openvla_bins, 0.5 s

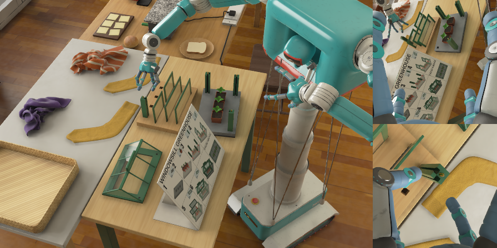R -183 -167 2045, -12 95 29, -95 -19 24, 46, tips 0 -30 123, 96 0 109, 0 30 123, -92 0 112. L 337 -126 1531, -35 -21 91, 85 -47 22, 126, tips 0 73 123, 73 0 123, 0 -73 123, -73 0 123. Base. Camera 1564, -3 -68 -73

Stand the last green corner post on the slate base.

124 136 134 129 129 128 95 128 128 128 128 128 128 128 128 128 128 128 128 128 128 128 128 128 128 255 128 128 128 128 128 128 128 128 128 128 128 128 128 128 128
